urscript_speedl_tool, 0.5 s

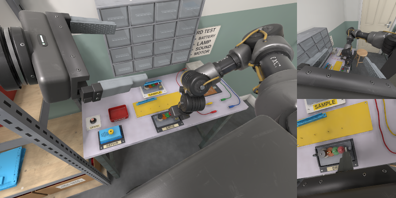R 142 619 392, -11 93 34, 95 0 32, 0. L -44 136 208, 79 30 54, 47 27 -84, 110. Camera 661, 0 78 62, 100 0 0

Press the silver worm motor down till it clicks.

speedl(in_tool([0.030, -0.007, -0.046, 0.03, 0.02, -0.09]), a=5) # right
rq_move(255) # right
speedl(in_tool([0.000, 0.000, 0.000, 0.00, 0.00, 0.00]), a=5) # left
rq_move(0) # left
